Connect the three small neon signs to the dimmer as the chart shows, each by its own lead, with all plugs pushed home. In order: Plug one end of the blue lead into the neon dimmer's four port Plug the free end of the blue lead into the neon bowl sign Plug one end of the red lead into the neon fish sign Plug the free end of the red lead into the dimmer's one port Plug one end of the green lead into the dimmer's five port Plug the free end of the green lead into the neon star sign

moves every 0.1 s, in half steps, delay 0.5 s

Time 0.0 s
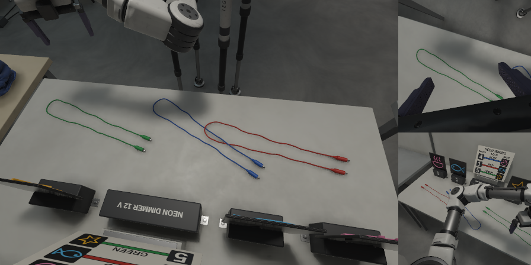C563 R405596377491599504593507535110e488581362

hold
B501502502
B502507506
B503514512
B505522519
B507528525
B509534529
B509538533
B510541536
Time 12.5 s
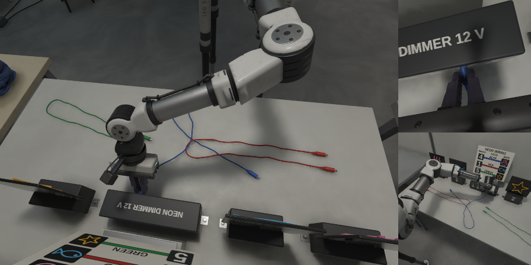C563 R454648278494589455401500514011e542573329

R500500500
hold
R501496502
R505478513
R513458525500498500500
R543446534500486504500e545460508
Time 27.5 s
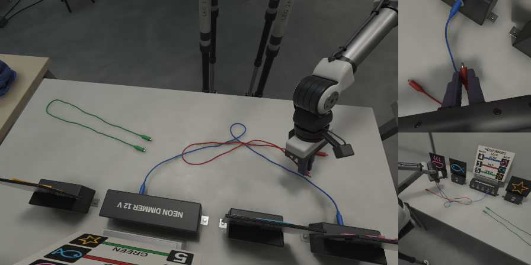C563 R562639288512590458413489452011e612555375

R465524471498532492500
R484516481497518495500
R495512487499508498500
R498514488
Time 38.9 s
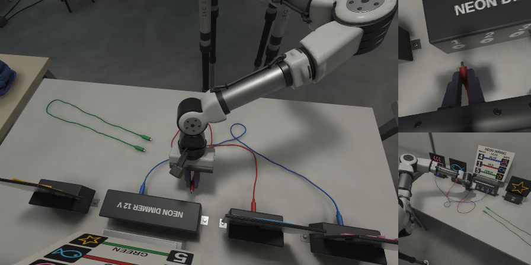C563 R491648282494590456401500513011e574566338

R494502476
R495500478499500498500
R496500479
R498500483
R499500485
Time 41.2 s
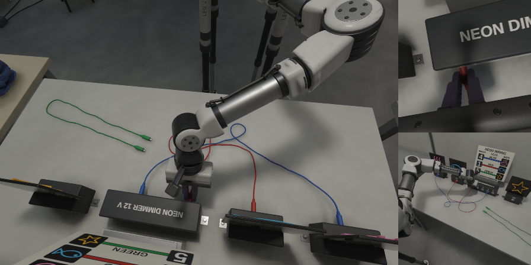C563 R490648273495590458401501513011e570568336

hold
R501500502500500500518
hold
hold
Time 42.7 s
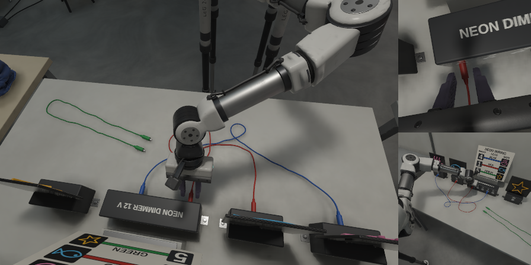C563 R490643277495590456401500512029e572564337

R405500565499430507500e368512472
R407506564498430501500e357516480
R408512566501430497500
R412516566503430494500
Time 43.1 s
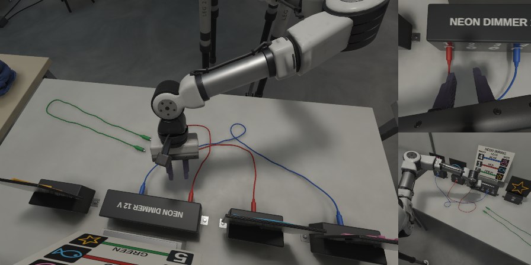C563 R478637289501589455402491481029e562561334

R420526562505432493500
R431536558507438492500
R450538546509450491500e403542521
R468532530508466494500e437530517
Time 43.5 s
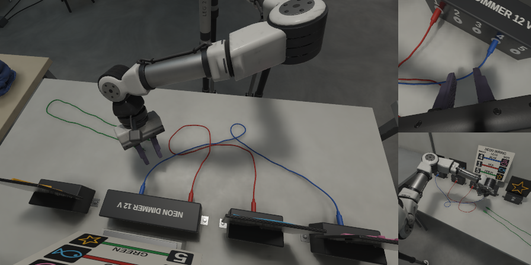C563 R459638302520589460423489437029e535564330

R483522515505478497500e465516511
R491514509502488499500e485514506
R496508505e492510502
R499502503500498500500e500504500
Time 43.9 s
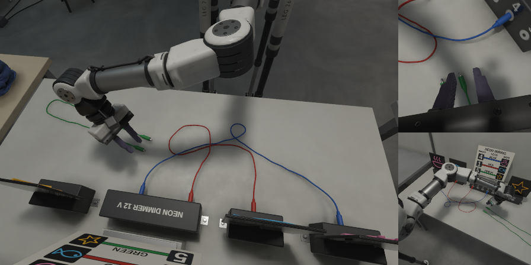C563 R445644313540589478456497410029e510574333

Re500498500
hold
R499500498
R500502500501502502500
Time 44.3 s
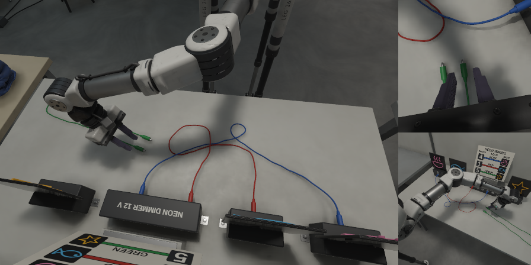C563 R442647316543589484466500406029e505577334

R506518499503508501500
R513532500503512501500
R514536497500512500500
R510528497
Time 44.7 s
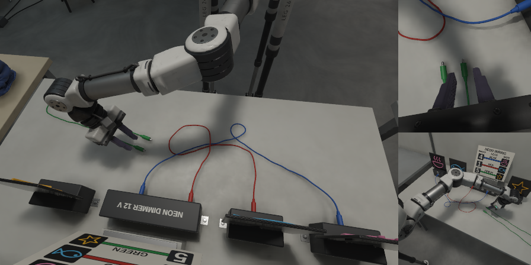C563 R442647316543589484466500406029e505577334

R504522500
R504518498
R502512499
R502506499
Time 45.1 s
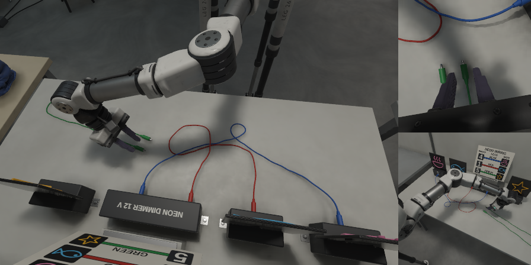C563 R444653315542589482460500409029e507579333

hold
R500500500500502500471
hold
hold
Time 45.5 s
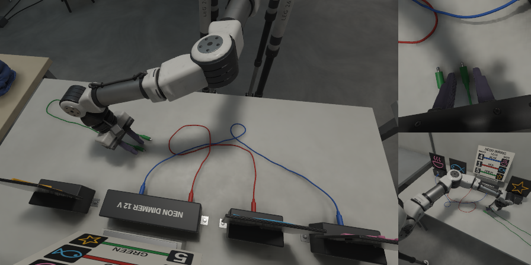C563 R445656315542589482459500409029e508581333

hold
hold
hold
hold
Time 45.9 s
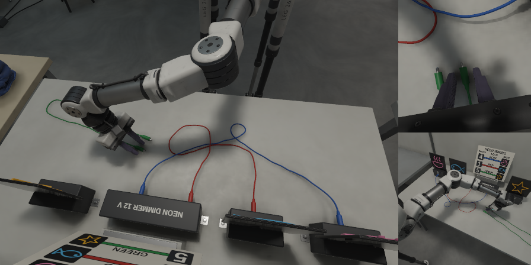C563 R445656315541589481459500409029e508581333

hold
R502480495
R502460490498506501500e510472497
R500452487495522503500e518458495
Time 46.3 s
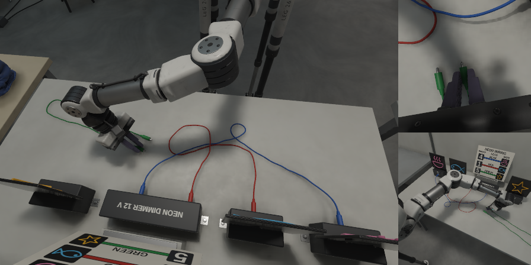C563 R445656315541589481459500409011e508581333

R498458488492538506500e532458492
R497458481490554507500e545458490
R497454472491562509500e554454490
R498456465495566507500e565458491
R500466457498568505500e568468492
R500486448499568503500e566482493
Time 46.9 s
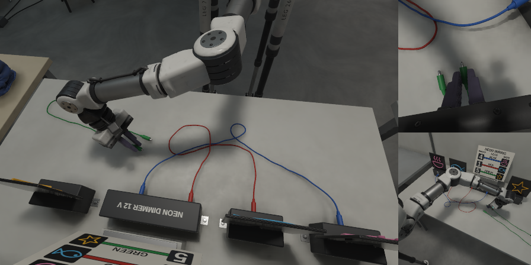C563 R445649313538589475450498413011e511574332

R502506443499568498500e555496494
R500522444501568493500e545508495
R497528450501566488500e528508497
R496526462501552488500e517510498
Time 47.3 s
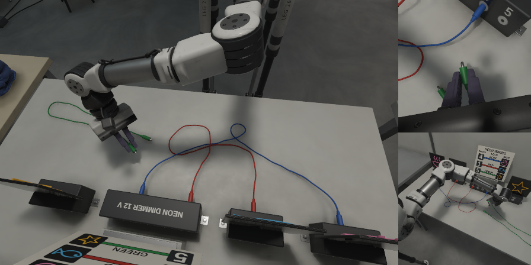C563 R444641307518589459419490443011e523566330

R495520473499538489500
R499514485498524492500
R499510489498514496500
R500510491499506498500
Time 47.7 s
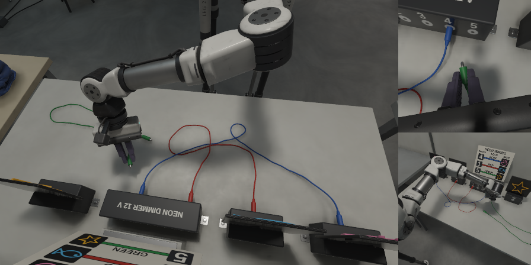C563 R445642296500589455401493487011e532566329

R499512489
R497512490
R498508492
hold
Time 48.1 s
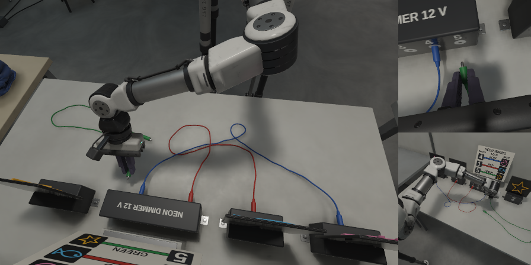C563 R444646291495589455401500511011e533568329

hold
R500500500
hold
hold
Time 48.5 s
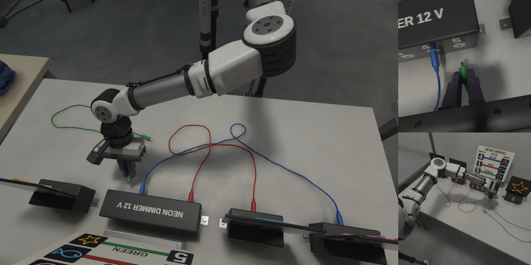C563 R444648289494589455401500513011e532570329

R497500490
R497500481
R496500475500502500500
R497500477
R496500479
R496500484
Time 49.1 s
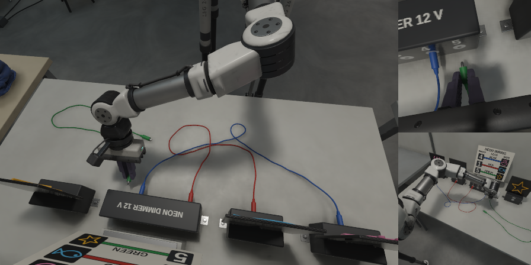C563 R444648289494589455401500513011e532570329

R497500486
R498500488
R499500489
R500500491498500501500
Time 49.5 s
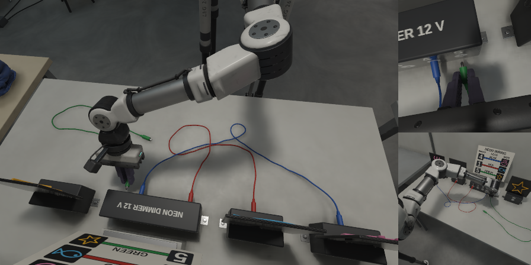C563 R443648284494589455401500513011e531571329

hold
hold
R499500489e498494501
R498500483
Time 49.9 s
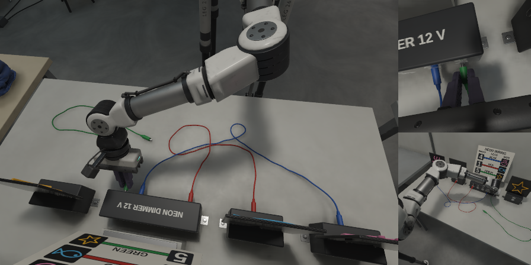C563 R442648282494589456401500513012e530572329

R496500479
R498500479
R497500481
R498500488
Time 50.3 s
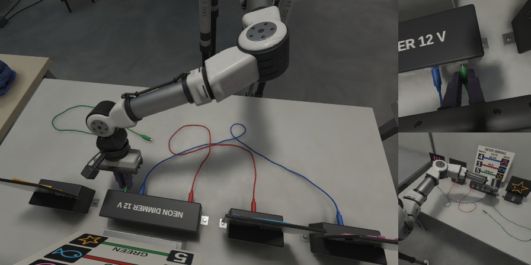C563 R442648282494589456401500513011e530572329

R499500494
R500500500
R501500502
hold
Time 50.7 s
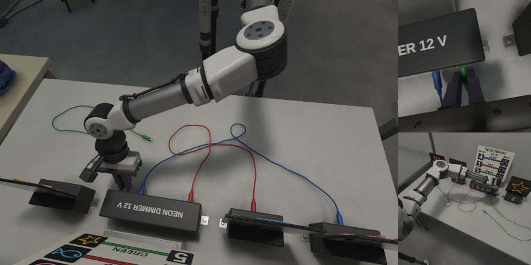C563 R442648280494590457401500513011e529572329

hold
hold
hold
R501500502500500500518
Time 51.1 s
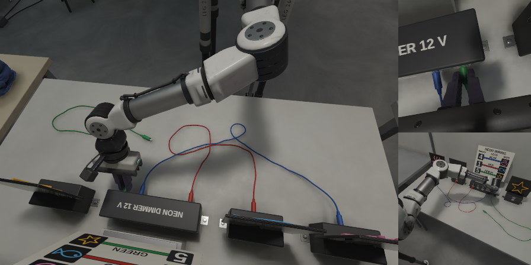C563 R442648280494589455401500513011e530571329

hold
hold
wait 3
R501488506
R502468521
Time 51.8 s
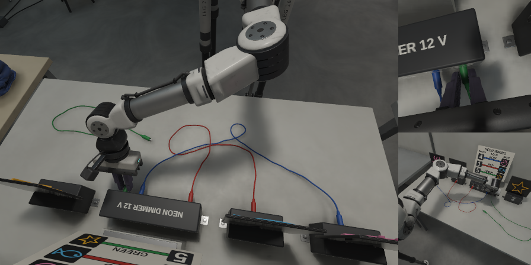C563 R442648281494589455401500514029e530571329

R505452536501492502500
R506452546501480506500e509466504
R504462559501462511500e500470504
R504474572500446513500e487476505
R506486585500434513500e471488504
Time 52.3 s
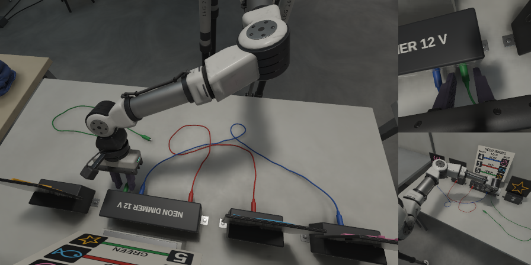C563 R443646282494589455401500514029e531570329

R507498591500428509500e455496505
R509510590501426502500
R509518590500426496500
R510530585504428491500
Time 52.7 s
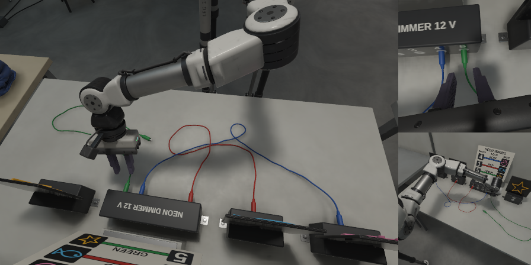C563 R444637294499589454401493490029e532564330

R509540579508430489500e429538510
R508542563510440488500
R506534542506458490500
R503522523506474495500
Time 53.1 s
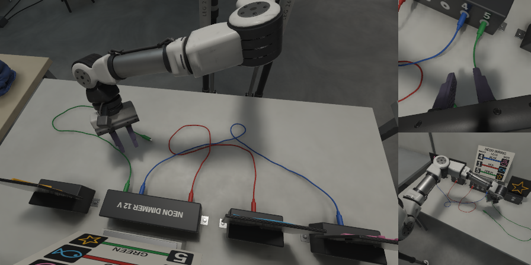C563 R445638312518589458418490443029e522565331

R502512512504486498500e488500504
R501506506502492499500e493488504
hold
hold
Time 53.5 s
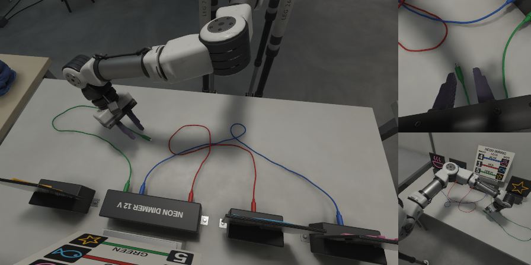C563 R446646325539588474447498415029e511572332

hold
R507518496
R514534493502500499500
R516540492
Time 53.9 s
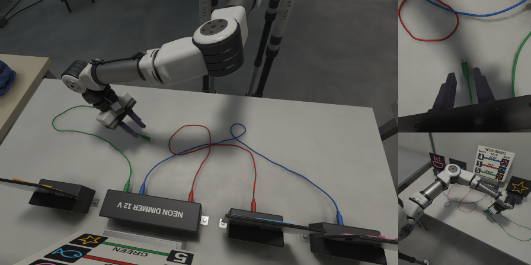C563 R447648327542588478454500411029e509572333

R511532494
R505522497
R504514498
R502508499
hold
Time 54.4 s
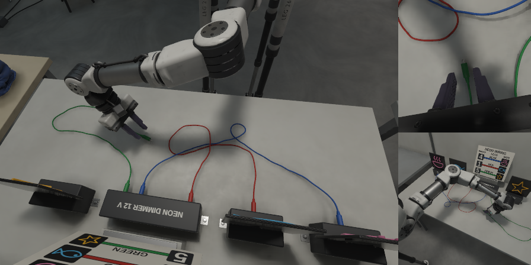C563 R448652326542588479454501411029e510575332

R500502500
R500500500500500500471
hold
R500500500
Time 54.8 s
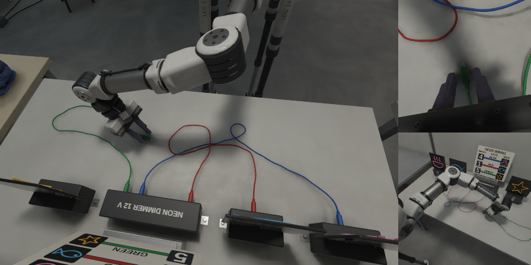C563 R450656325542588479454501411029e511577332

hold
hold
hold
hold
hold
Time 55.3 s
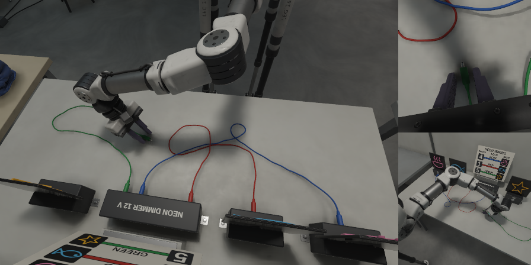C563 R450656325542588479454501411014e511577332

R495480498500502500500
R488458495499506503500e501468502
R476442488496520505500
R465440480490536507500
R442444471488552508500
R423452464491560509500
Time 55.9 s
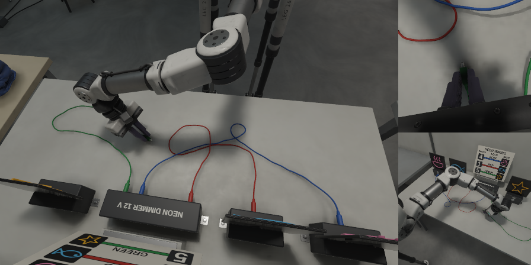C563 R449655325542588479453501412011e511576332

R403466460494564510500e474478511
R394480456497566508500e470492511
R390494453497568504500e462504513
R389504452499568498500e456516516
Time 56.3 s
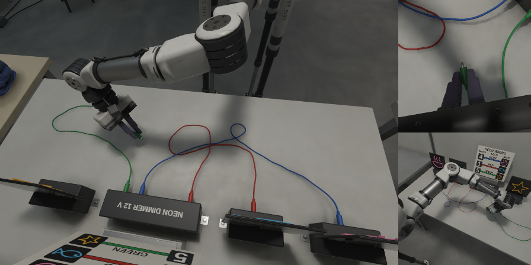C563 R442644321532588466435494424011e510568333

R394514447499566494500e449522520
R403520444500562491500
R429526451499550489500
R456528460498538492500
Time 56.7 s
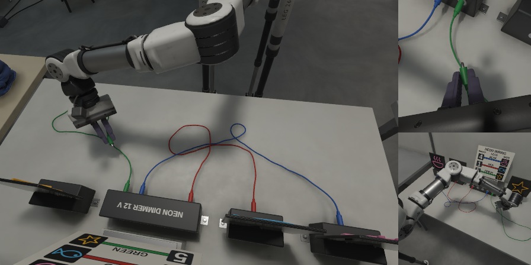C563 R422639312510589455409490461011e504566335

R479522473497524495500
R493516481498514496500
R498514488
R498516488
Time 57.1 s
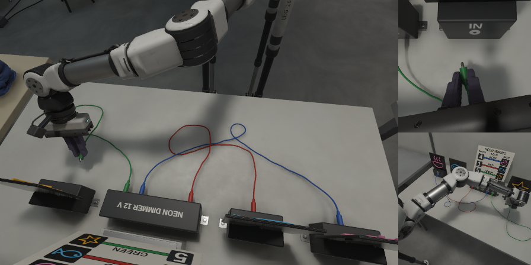C563 R403642302496589454400496501011e493572340

R498512488
R498508492
R500504496
hold
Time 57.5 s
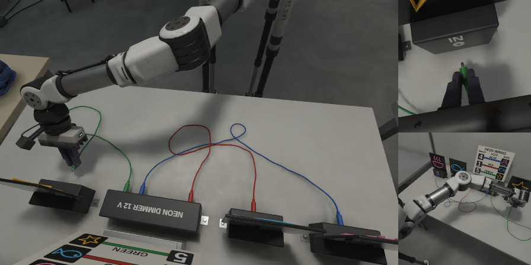C563 R401646297493588453401500514011e492575340

hold
hold
R500502491
R499504480
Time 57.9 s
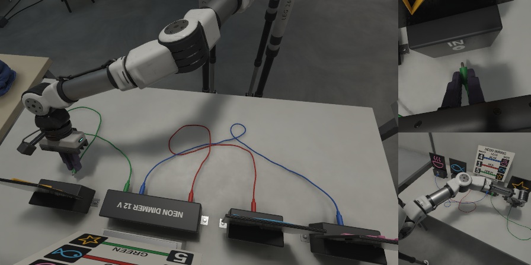C563 R400648296493588454401499513011e491577341

R499504476501500497500
R497502477
R496498479
R497498481
R499500485
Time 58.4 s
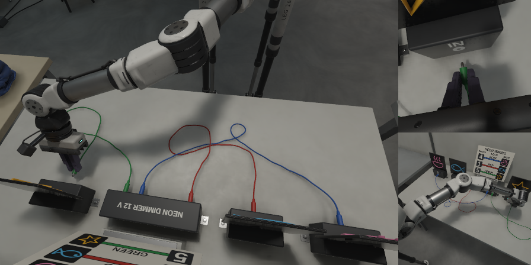C563 R400649294493588454401499513011e490578341

R498500488
R499500489
hold
hold
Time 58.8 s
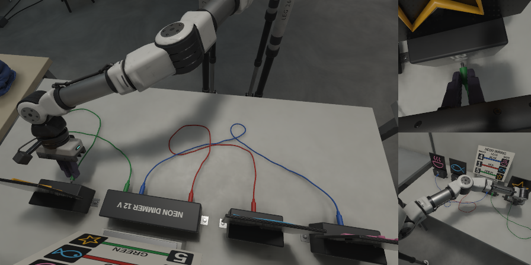C563 R400649289494589454401501513011e488579342

hold
R499500489
R498500483
R497500481
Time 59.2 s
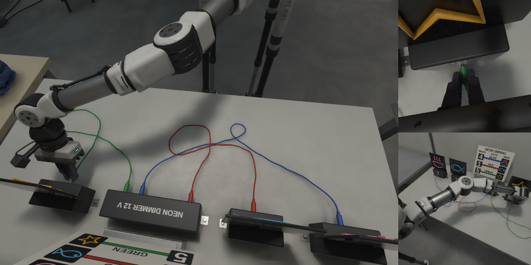C563 R400649288495589454401501513011e487580343

R496500479
hold
hold
R499500494
R501502502e512490492
